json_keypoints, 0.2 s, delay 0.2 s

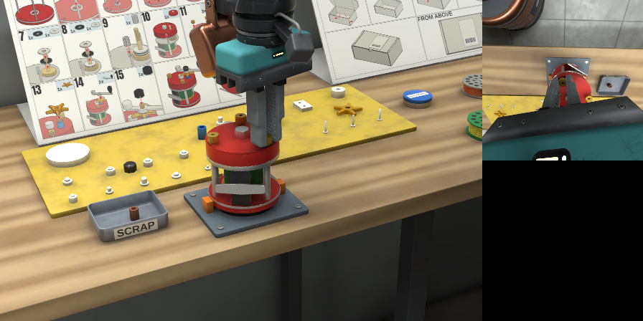R 544 299 119, -1 0 -100, 8 100 0, 13. Base. Camera -62 898 515, 66 -60 -45, -69 -73 -3
{"arm": {"points": [544.8, 298.4, 239.0, 542.6, 281.8, 119.0, 545.2, 315.2, 119.0]}, "base": [0.0, 0.0, 0.000]}

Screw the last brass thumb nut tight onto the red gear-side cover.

{"arm": {"points": [544.8, 298.6, 239.5, 532.0, 292.7, 119.5, 558.4, 304.1, 119.6]}, "base": [0.0, 0.1, 0.000]}
